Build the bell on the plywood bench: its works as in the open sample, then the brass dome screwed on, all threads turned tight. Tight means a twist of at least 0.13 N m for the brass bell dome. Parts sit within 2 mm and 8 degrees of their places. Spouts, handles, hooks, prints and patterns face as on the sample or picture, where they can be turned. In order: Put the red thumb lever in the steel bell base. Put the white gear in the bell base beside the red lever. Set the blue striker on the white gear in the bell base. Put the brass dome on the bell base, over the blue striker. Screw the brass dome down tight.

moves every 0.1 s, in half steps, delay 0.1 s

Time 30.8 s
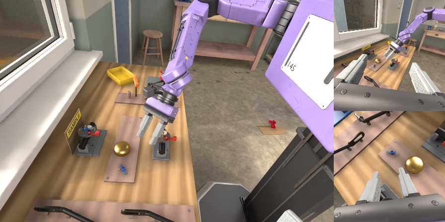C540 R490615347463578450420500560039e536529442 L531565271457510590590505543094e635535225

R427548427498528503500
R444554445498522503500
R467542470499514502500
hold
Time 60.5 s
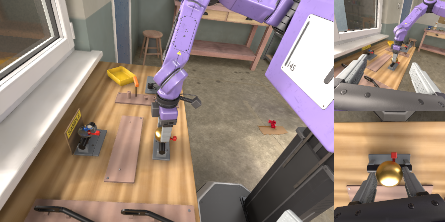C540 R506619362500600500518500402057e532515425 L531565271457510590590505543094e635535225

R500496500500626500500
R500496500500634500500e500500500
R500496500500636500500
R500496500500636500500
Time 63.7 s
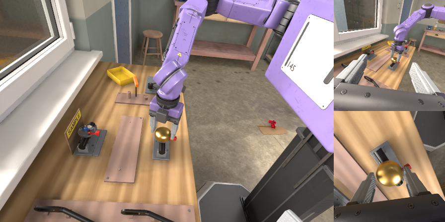C540 R506619362500600501594500465066e532525431 L531565271457510590590505543094e635535225

R502500501500456500500
R500500500500412500500
R501500498500380500500
R500500500500368500500
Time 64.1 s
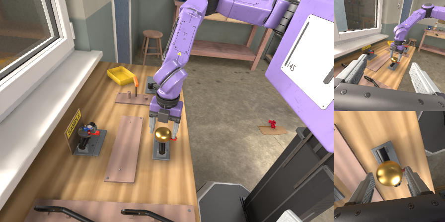C540 R506619362500600500599500486067e532524431 L531565271457510590590505543094e635535225

R500500500500364500500e500478488
R500500500500362500500
R500500500500362500500
R500498500500364500500
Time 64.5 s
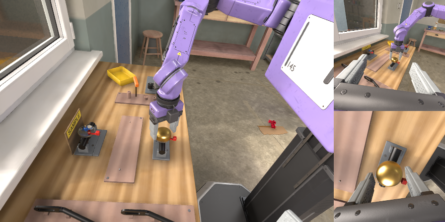C540 R506619362500600500579500561067e532521429 L531565271457510590590505543094e635535225

R500500500500364500500
R500500500500364500500
R500500500500364500500
R500498500500364500500
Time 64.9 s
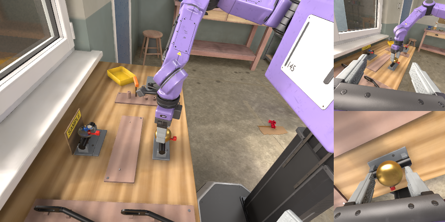C540 R506619362500600500511500599067e532519427 L531565271457510590590505543094e635535225

R502498501498364499500
R500498500498364499500
R499500502498364499500
R500500500500364500500
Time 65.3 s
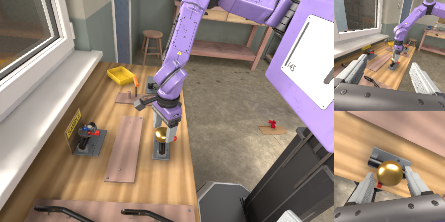C540 R506619362500600500436500577067e532518427 L531565271457510590590505543094e635535225

R500500500500364500500
R500500500500362500500
R500500500500362500500
R499500502500362500500
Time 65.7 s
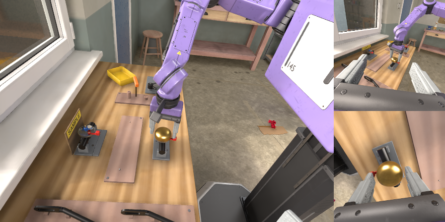C540 R506619362500600500400500507067e532517426 L531565271457510590590505543094e635535225

R500500500500364500500e501488494
R500500500500364500500
R501498498498364499500
R500498500500364500500
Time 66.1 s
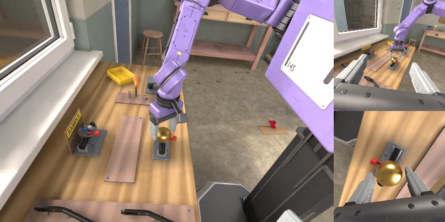C540 R506619362500600500426500433067e532516425 L531565271457510590590505543094e635535225

R499500502500364500500
R501500503500370500500
R500500500500408500500
R500500500500452500500
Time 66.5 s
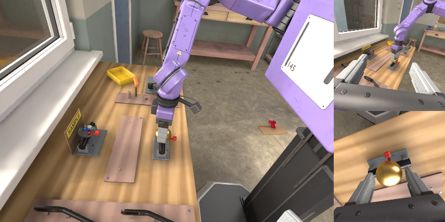C540 R506619362500600500496500400067e532515425 L531565271457510590590505543094e635535225

R500500500
R500500500500498500485
hold
hold
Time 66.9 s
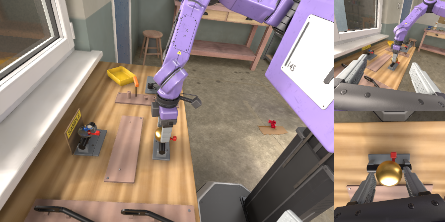C540 R506619362500600500518500402055e532515425 L531565271457510590590505543094e635535225

hold
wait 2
R500500500500544500500
R500500500500590500500
R500500500500624500500
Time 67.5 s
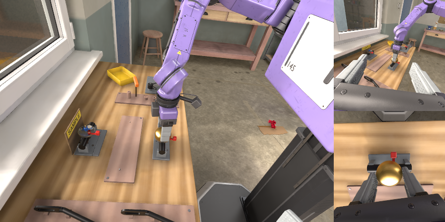C540 R506619362500600500513500401055e532515425 L531565271457510590590505543094e635535225

R500500500500634500500e500500500
R500500500500636500500
R500500500500636500500
R500500500500636500500
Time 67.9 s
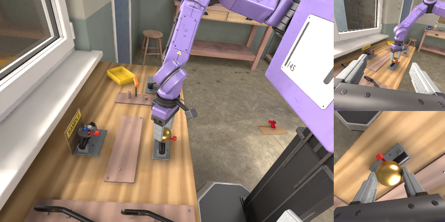C540 R506619362500600500441500419055e532515425 L531565271457510590590505543094e635535225

R500500500500636500500
R500500500500636500500
R501500498500636500500
R501500498500636500500
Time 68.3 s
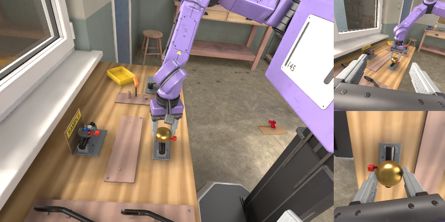C540 R506619362500600500401500486055e532517426 L531565271457510590590505543094e635535225

R501500498500636500500
R500500500500636500500e500500500
R500500500500638500500
R500500500500638500500
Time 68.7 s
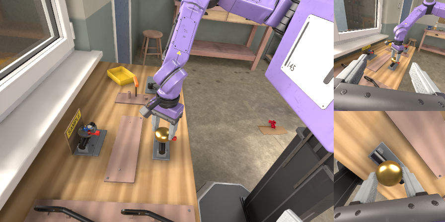C540 R506619362500600500421500561055e532518427 L531565271457510590590505543094e635535225

R500500500502636501500
R500500500502636501500
R500500500500636500500
R500500500500636500500
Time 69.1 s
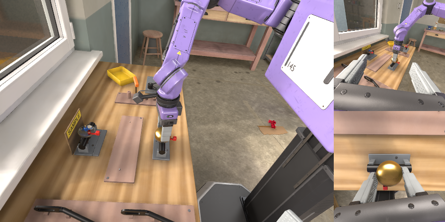C540 R506619362500600500490500599055e532518427 L531565271457510590590505543094e635535225

R500500500500636500500
R500500500500636500500
R500500500500636500500
R500500500500636500500
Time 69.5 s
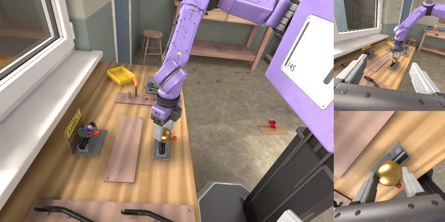C540 R506619362500600500565500576055e532520428 L531565271457510590590505543094e635535225

R500500500500638500500
R500500500500638500500
R500500500500630500500
R500500500500592500500
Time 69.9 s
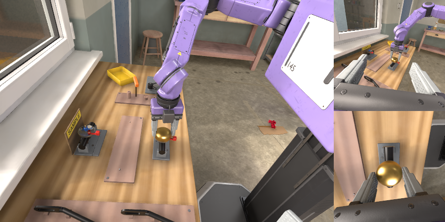C540 R506619362500600500600500506055e532523430 L531565271457510590590505543094e635535225

hold
hold
hold
hold
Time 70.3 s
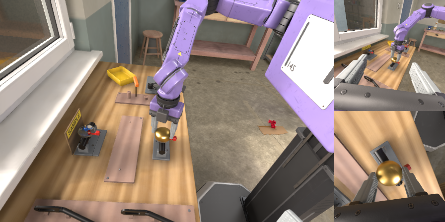C540 R506619362500600500594500466055e532524431 L531565271457510590590505543094e635535225

hold
hold
R500502500
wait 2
R500502500500500500511
R500500500500494500500
R500500500500456500500
R500500500500412500500
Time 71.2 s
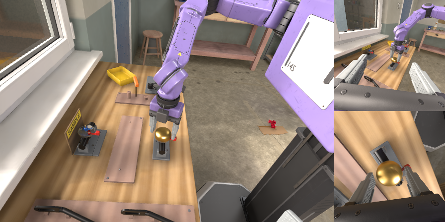C540 R506619362500600500595500468066e532524430 L531565271457510590590505543094e635535225

R500500500500380500500
R500500500500366500500
R500500500500364500500
R500500500500364500500
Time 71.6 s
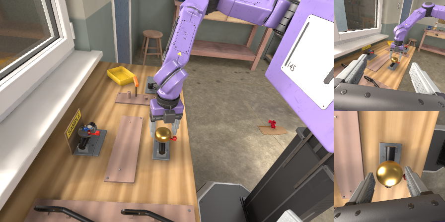C540 R506619362500600500594500535066e532522430 L531565271457510590590505543094e635535225

R500500500500364500500
R500498500500364500500
R500500500500362500500
R500500500500362500500
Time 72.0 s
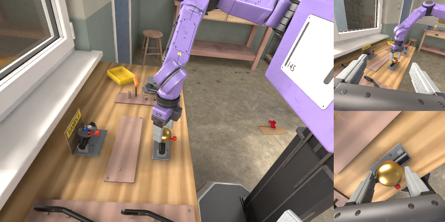C540 R506619362500600500540500592066e532520428 L531565271457510590590505543094e635535225

R500500500500364500500
R500500500500364500500e500486491
R500500500500364500500
R500500500500364500500
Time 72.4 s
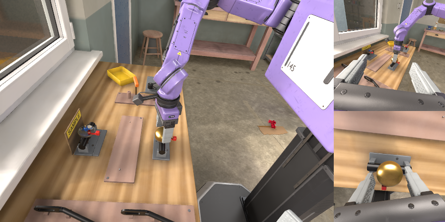C540 R506619362500600500461500592066e532519427 L531565271457510590590505543094e635535225

R500500500500364500500
R499500502500364500500
R502500501500362500500
R500500500500362500500
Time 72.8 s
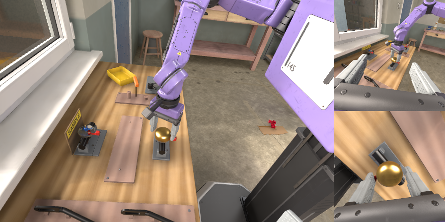C540 R506620362500600500407500536066e532517426 L531565271457510590590505543094e635535225

R500500500500362500500
R500500500500364500500
R500500500501364498500
R500500500501364498500
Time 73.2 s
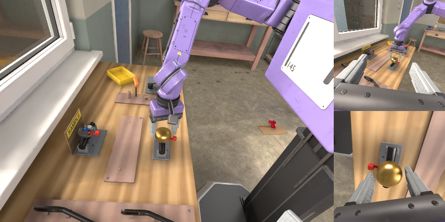C540 R506620362499600500410499457066e532516426 L531565271457510590590505543094e635535225

R500500500500364500500
R500500500500364500500
R502500501500364500500
R500498500500370500500e501488494
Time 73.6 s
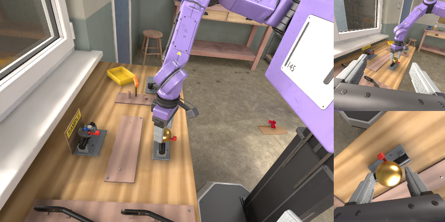C540 R506620362500600500468500405066e532516425 L531565271457510590590505543094e635535225

R500498500500408500500
R500500500500452500500
hold
R499500502500498500484
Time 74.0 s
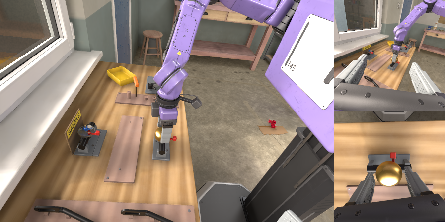C540 R506619362500600500518500402066e532515424 L531565271457510590590505543094e635535225

hold
hold
R500500500
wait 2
R500500500500544500500
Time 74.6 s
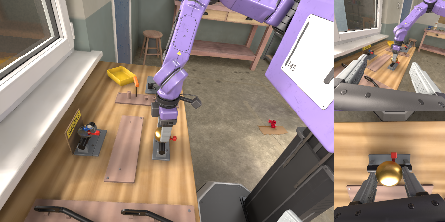C540 R506619362500600500518500402056e532515424 L531565271457510590590505543094e635535225

R500500500500590500500
R500500500500626500500
R500500500500636500500
R500500500500638500500
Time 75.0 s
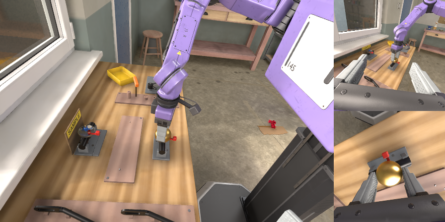C540 R506619362500600500468500405056e532515424 L531565271457510590590505543094e635535225

R500500500500638500500
R500500500500638500500
R500500500500638500500
R500500500500638500500e500500500
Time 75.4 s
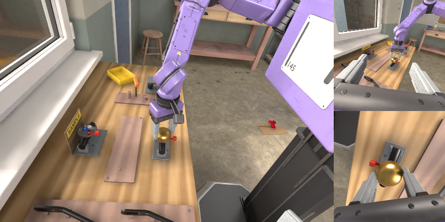C540 R506619362500600500409500458056e532516425 L531565271457510590590505543094e635535225

R500500500500638500500
R500500500500638500500
R500500500500638500500
R500500500500638500500
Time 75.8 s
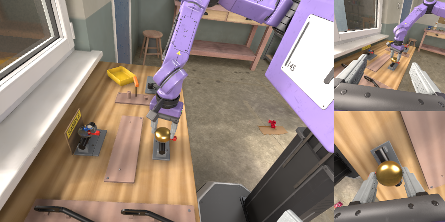C540 R506619362500600500407500537055e532517426 L531565271457510590590505543094e635535225

R500500500502638501500
R500500500502638501500
R500500500502640501500
R500502500500640500500
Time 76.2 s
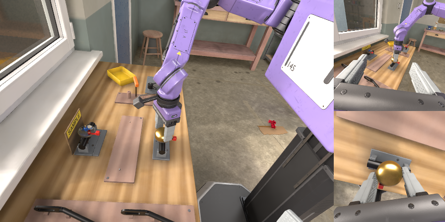C540 R506619362500600500464500593055e532518426 L531565271457510590590505543094e635535225

R500502500500638500500
R500502500500638500500
R500502500500638500500
R500502500500638500500
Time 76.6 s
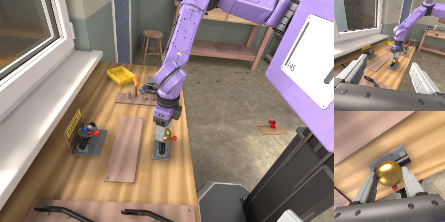C540 R506619362500600500543500590055e532520428 L531565271457510590590505543094e635535225

R500502500500636500500
R500502500500618500500
R500502500500598500500e500502500
R500502500500584500500
